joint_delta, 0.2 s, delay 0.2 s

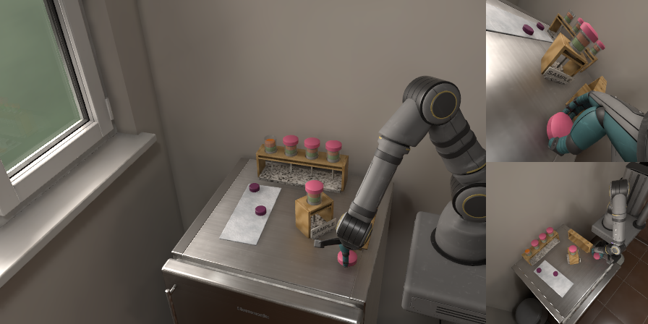R joints -6 23 32 132 -52 62 157, 328 77 35, 0 0 -100, 18 -98 0, 43, tips 13 11 104, 18 66 105, 3 67 105. Torso joints 574. Base. Camera 177 933 906, 37 -75 -55, -92 -39 -8

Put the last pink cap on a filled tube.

R548468485360512547296484t501523496i499484497m500490498 B500500500
